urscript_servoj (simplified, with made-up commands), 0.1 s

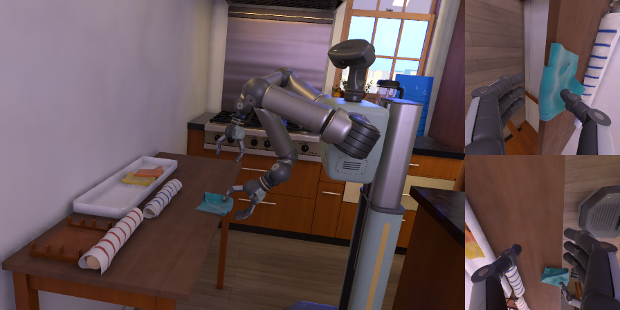R joints 124 43 -119 118 -66 10 -16, 518 -193 136, 19 9 -98, -98 1 -19, 70, tips 0 -45 145, 23 43 146, 0 43 146, -23 43 147. L joints 111 -15 -139 135 -77 -47 64, 447 79 9, 72 -1 -70, 70 0 72, 59, tips 0 39 145, 23 -38 147, 0 -38 147, -23 -37 146. Torso joints 684. Base. Camera 320 1270 545, 12 -96 -27, -99 -14 8
right: servoj([2.1674, 0.7522, -2.0781, 2.0634, -1.1542, 0.1734, -0.2824])
right: rq_move(113)
right: set_thumb([0.000, -0.045, 0.145])
right: set_index([0.023, 0.043, 0.146])
right: set_middle([0.000, 0.043, 0.146])
right: set_ring([-0.023, 0.043, 0.147])
left: servoj([1.9438, -0.2534, -2.4210, 2.3547, -1.3440, -0.8123, 1.1242])
left: rq_move(136)
left: set_thumb([0.000, 0.039, 0.145])
left: set_index([0.023, -0.038, 0.147])
left: set_middle([0.000, -0.038, 0.147])
left: set_ring([-0.023, -0.037, 0.146])
set_torso([0.684])
set_base([0.000, 0.000, 0.0000])

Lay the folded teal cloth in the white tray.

right: servoj([2.1669, 0.7509, -2.0780, 2.0624, -1.1541, 0.1736, -0.2823])
right: set_thumb([0.000, -0.044, 0.145])
left: servoj([1.9487, -0.2169, -2.4213, 2.3371, -1.3083, -0.8188, 1.0534])
left: rq_move(134)
left: set_thumb([0.000, 0.040, 0.145])
left: set_ring([-0.023, -0.038, 0.147])
set_base([0.000, 0.000, 0.0002])
